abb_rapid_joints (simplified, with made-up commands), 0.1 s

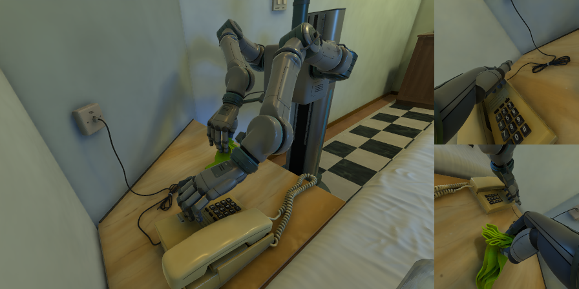R joints 123 -9 52 76 -77 -44 77, 593 184 88, 13 0 -99, 90 43 11, 6, tips 11 35 122, 21 56 121, 3 55 126, -12 48 120, -27 63 108. L joints 114 1 -32 61 -94 45 79, 755 324 55, 25 -8 -96, -94 21 -27, 0, tips 65 -96 80, 23 -88 110, 5 -92 116, -14 -87 111, -33 -77 96. Torso joints 518. Camera 882 629 404, -44 -75 -49, -83 55 -9
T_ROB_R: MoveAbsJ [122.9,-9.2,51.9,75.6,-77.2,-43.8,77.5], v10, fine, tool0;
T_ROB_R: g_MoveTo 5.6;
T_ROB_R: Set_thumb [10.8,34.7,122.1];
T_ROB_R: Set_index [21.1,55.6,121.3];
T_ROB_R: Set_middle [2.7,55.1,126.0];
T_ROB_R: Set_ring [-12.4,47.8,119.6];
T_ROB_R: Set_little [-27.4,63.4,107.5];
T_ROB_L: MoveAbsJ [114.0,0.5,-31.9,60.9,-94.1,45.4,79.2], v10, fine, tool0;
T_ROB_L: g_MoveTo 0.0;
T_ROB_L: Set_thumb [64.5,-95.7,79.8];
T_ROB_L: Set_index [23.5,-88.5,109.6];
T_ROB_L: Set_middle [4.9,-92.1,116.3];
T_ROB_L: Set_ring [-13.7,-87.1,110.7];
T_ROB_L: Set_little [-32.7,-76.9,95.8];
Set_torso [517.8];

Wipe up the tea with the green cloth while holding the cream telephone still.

T_ROB_R: MoveAbsJ [119.2,-12.7,49.5,72.7,-81.6,-41.6,81.2], v300, fine, tool0;
T_ROB_R: g_MoveTo 0.5;
T_ROB_R: Set_thumb [21.4,77.6,95.8];
T_ROB_R: Set_index [19.5,32.6,110.6];
T_ROB_R: Set_middle [5.8,34.2,115.0];
T_ROB_R: Set_ring [-12.4,47.1,119.6];
T_ROB_R: Set_little [-27.3,63.4,107.5];
T_ROB_L: MoveAbsJ [112.6,0.6,-32.6,59.2,-96.1,46.0,81.7], v80, fine, tool0;
T_ROB_L: Set_thumb [63.9,-95.9,79.4];
T_ROB_L: Set_index [23.0,-88.5,109.7];
T_ROB_L: Set_middle [4.7,-92.7,117.8];
T_ROB_L: Set_ring [-13.8,-87.1,110.3];
